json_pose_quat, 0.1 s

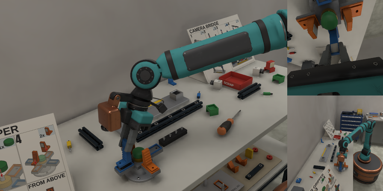R 449 667 127, -1 45 -89, -100 -3 0, 21. Camera -116 944 620, 75 -47 -47, -57 -81 -9
{"arm": {"position": [0.449, 0.667, 0.127], "rotation": [0.162, -0.700, 0.676, 0.166], "gripper": 0.021}}

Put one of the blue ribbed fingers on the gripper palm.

{"arm": {"position": [0.450, 0.666, 0.122], "gripper": 0.000}}
